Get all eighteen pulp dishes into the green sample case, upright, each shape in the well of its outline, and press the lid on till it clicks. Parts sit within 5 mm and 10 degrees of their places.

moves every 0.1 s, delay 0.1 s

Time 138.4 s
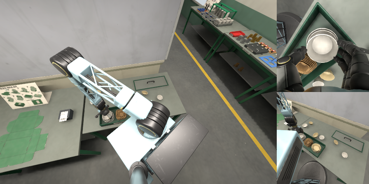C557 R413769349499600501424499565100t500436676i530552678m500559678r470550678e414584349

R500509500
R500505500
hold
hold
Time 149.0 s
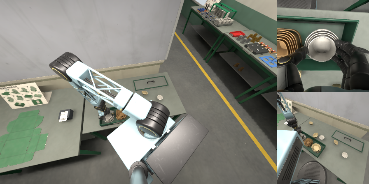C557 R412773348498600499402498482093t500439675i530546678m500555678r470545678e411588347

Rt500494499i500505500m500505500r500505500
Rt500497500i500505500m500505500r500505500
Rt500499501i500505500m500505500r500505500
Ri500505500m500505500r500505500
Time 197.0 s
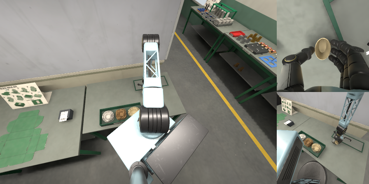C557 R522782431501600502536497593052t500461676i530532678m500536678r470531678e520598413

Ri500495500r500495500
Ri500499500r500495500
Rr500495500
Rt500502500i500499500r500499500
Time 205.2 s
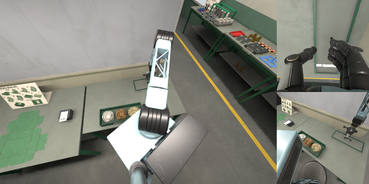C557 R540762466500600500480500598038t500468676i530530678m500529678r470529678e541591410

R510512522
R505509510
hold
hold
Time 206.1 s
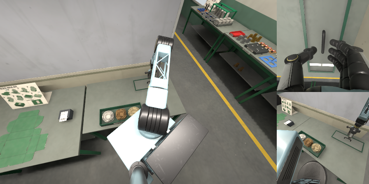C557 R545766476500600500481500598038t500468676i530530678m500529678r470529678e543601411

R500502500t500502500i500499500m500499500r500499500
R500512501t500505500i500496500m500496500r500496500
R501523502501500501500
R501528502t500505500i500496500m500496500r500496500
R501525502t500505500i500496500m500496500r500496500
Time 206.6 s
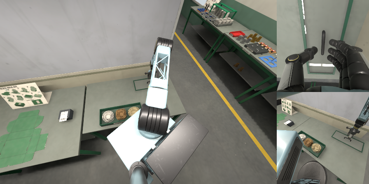C557 R545771476500600500481500598032t500472676i530527678m500526678r470526678e543605412

R500519500t500505500i500496500m500496500r500496500
R499514499t500505500i500496500m500496500r500496500
R500507500t500505500i500496500m500496500r500496500
Rt500505500i500496500m500496500r500496500
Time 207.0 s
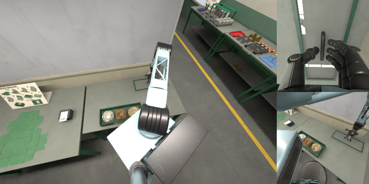C557 R546779477499600500481500598022t500477676i530523678m500522678r470522678e544613413

Rt500505500i500496500m500496500r500496500
R500499500t500501500i500496500m500496500r500496500
Rt500499500i500496500m500496500r500496500
Ri500496500m500496500r500496500
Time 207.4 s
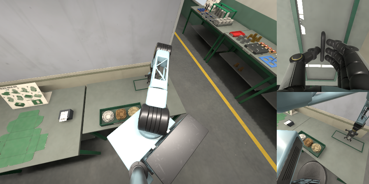C557 R546780477500600500481499598014t500480676i530518678m500518678r470518678e544614413

Ri500496500m500496500r500496500
Ri500496500m500496500r500496500
Ri500495500m500499500r500501500
Rt500502499i500500499r500499500
Rt500513495i500495498m500495498r500495498
Rt500523489i500490495m500489495r500488495
Rt500530485i500484493m500484493r500484493
Rt500528486
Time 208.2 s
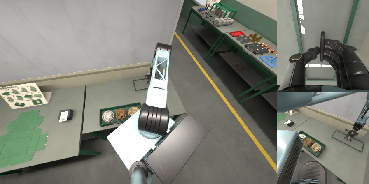C557 R546780477499600501481499598009t500482675i530513678m500513678r470513678e543614413

Rt500527487
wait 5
R500498500
hold
hold
R500487500
R500474500
R500459500
R499450498
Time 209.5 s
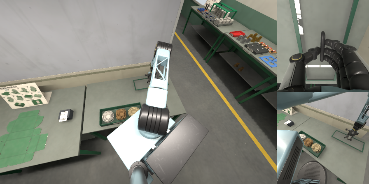C557 R546776476500600501481499598008t500482675i530513677m500513677r470513677e543609412

R494447492
R487451484
R477466471
R470479463
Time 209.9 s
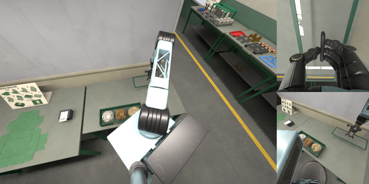C557 R543757473500600501481499598008t500482675i530513677m500513677r470513677e542590409

R466492457
R466496458
R466499456
R466499456
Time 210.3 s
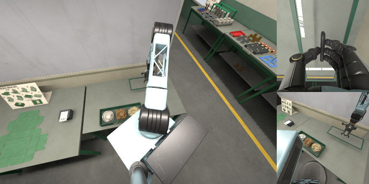C557 R531751458500600501481499598008t500482675i530513677m500513677r470513677e533577407

R465499456
R466498457
R466498457
R466499456498500500500
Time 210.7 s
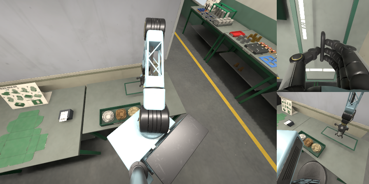C557 R517751440500600501481499598008t500482675i530513677m500513677r470513677e521571405

R465499456
R466499456
R466499456
R466499456
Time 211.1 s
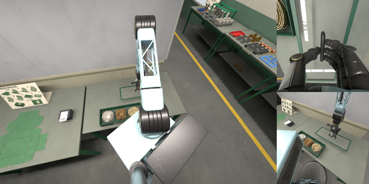C557 R503751422500600500481500598008t500482675i530513677m500513677r470513677e506568403

R465498457
R466498456
R466499456
R466499456
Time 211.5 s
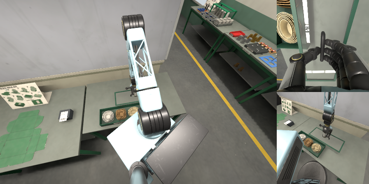C557 R489751405500600500481500598008t500482675i530513677m500513677r470513677e490566399

R466499456t500525487m500484493r500484493
R466498456
R466499456
R466499457
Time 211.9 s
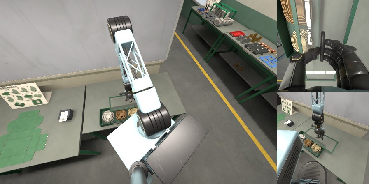C557 R475751387500600500481500598008t500482675i530513677m500513677r470513677e473566394

R466499456
R467498456
R468499458
R471500462
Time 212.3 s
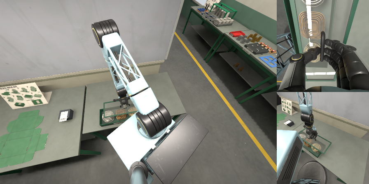C557 R461751369500600500481500598008t500482675i530513677m500513677r470513677e455567385

R477503470
R484505479
R492504489
hold
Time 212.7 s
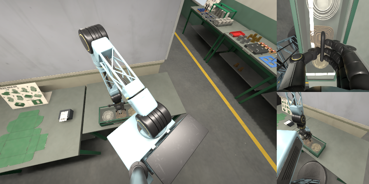C557 R452753357500600500481500598008t500482675i530513677m500513677r470513677e443570377

hold
hold
hold
hold
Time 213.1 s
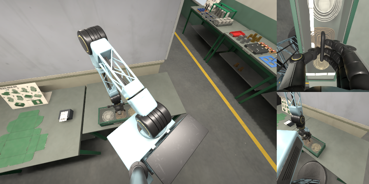C557 R451753356500600500481500598008t500482675i530513677m500513677r470513677e442570377

R500501500
R500503501
R500505501
R501505500
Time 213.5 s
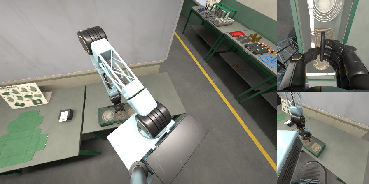C557 R451754356500600500481500598008t500482675i530513677m500513677r470513677e442571377

R502505499
R501504500e495506498
R500504501e494504497
R500504500e497506499
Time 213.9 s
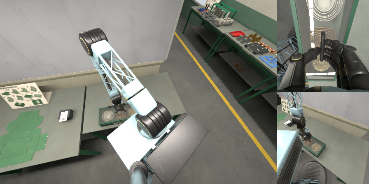C557 R451757356500600500481500598008t500482675i530513677m500513677r470513677e441574378

R500505499e500508502
R500505500t500525488i500484493m500483493e499507502
R500504500e499506501
R500504500e499506501
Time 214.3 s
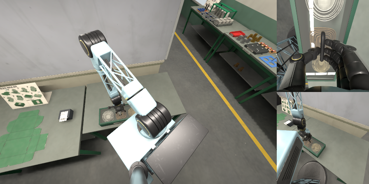C557 R451759356500600500481500598008t500482675i530513677m500513677r470513677e440577378

R500504500e499505501
R500503500e499504501
R500502500e500503501
R500502499e500503501
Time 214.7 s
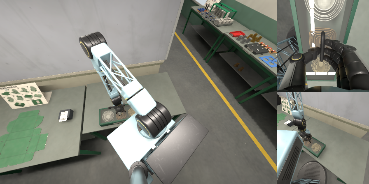C557 R451762356500600500481500598008t500482675i530513677m500513678r470513677e439579379

R500502500e500503501
R500503500e501505502
R500503500e501505502
R500504500e500507501
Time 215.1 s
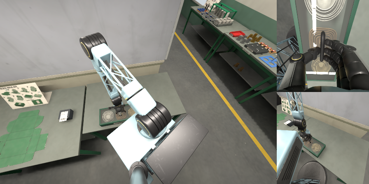C557 R451763356500600500481500598008t500482675i530513677m500513677r470513677e439580379

R500506500e498508501
R500507500e498509501
R500508500e499511502
R499509501t500527486i500486494m500486494r500486494e499512502
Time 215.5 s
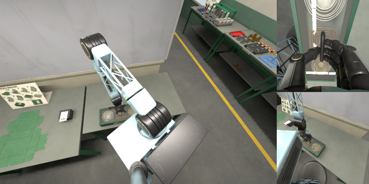C557 R451763356500600500481500598008t500482675i530513677m500513677r470513677e439581380

R499510501e498512502
R500499500
hold
R500500500
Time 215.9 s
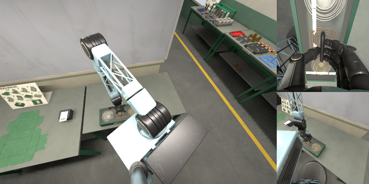C557 R451763356500600500481500598008t500482675i530513677m500513677r470513677e439580379

hold
hold
hold
R500499500
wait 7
R500500500t500521491i500489496m500489496r500489496
Rt500507498i500496499m500496499r500496499
Rt500499500i500501500m500501500r500501500
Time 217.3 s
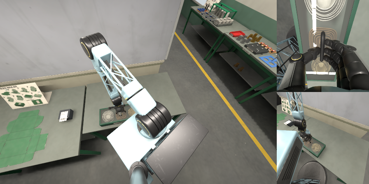C557 R451763356500600500481500598009t500481675i530513677m500513678r470513677e439580379

hold
Ri500501500m500501500
Rt500500499i500501500m500501500r500501500
Rt500498500i500503500m500503500r500503500
Rt500492500i500510500m500510500r500510500
Rt500490500i500510500m500510500r500510500
Rt500492500
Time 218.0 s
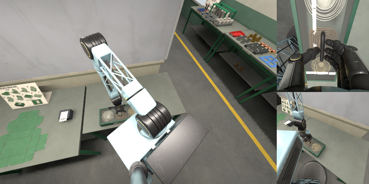C557 R451763356500600500481500598017t500478675i530517677m500517678r470517678e439580379

Rt500497501
Rt500501501i500502501
R500499500
R500494500
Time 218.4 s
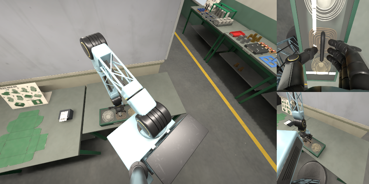C557 R451763356500600500481500598031t500471676i530525678m500525678r470525678e439580379

R500486500
R500477500
R500470500
R500465500
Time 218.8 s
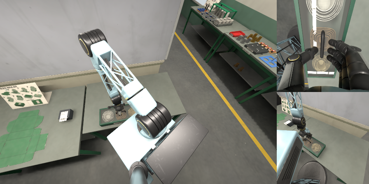C557 R451756356500600500481500598030t500472676i530526678m500525678r470525678e441575378

R500465500
R500468500
R500475500
R501485500
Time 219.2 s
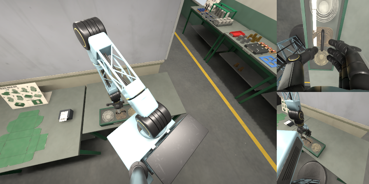C557 R451742356500600500481500598030t500472676i530526678m500525678r470525678e445560372

hold
R500500501
hold
hold
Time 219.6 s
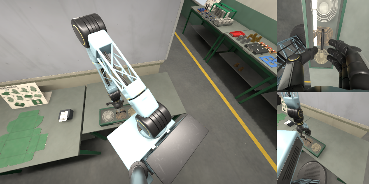C557 R451740356500600500481500598030t500472676i530526678m500525678r470525678e446555369

hold
hold
hold
hold
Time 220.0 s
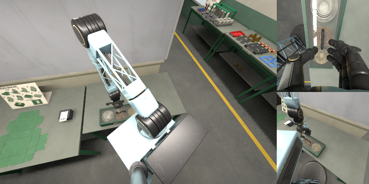C557 R451740356500600500481500598030t500472676i530526678m500525678r470525678e446556370

hold
hold
hold
hold
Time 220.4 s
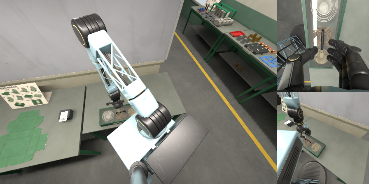C557 R451740356500600500481500598030t500472676i530526678m500525678r470525678e446556370

done
